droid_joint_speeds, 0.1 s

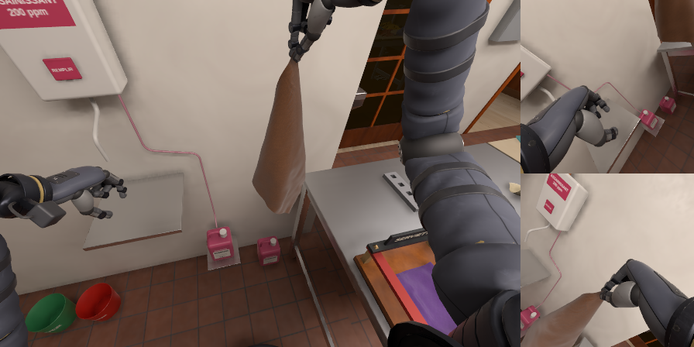R joints 80 34 -20 114 58 -109 29, 521 -192 583, 35 12 -93, 88 29 37, 0, tips 14 41 125, 17 51 126, 6 45 62, -10 43 56, -22 42 51. L joints 28 27 1 128 49 -102 0, 491 218 316, 15 -9 -99, -85 50 -17, 20, tips 15 -22 124, 15 -72 126, 6 -43 74, -10 -40 66, -21 -39 59. Torso joints 802. Base. Head -15 45. Camera 131 -22 696, 68 -18 -71, -26 -97 0

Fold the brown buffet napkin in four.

[0.00, 0.00, -0.01, -0.01, -0.01, 0.01, -0.01, 1.00, 0.000, 0.000, 0.000, 0.000, 0.000, 0.000, 0.000, 0.000, 0.000, 0.000, 0.000, 0.000, 0.000, 0.000, 0.000, 0.00, 0.00, 0.00, -0.02, 0.00, 0.01, -0.01, 0.79, 0.000, 0.000, 0.000, 0.000, 0.000, 0.000, 0.000, 0.000, 0.000, 0.000, 0.000, 0.000, 0.000, 0.000, 0.000, 0.000, 0.063, 0.000, -0.10, 0.00, 0.00]
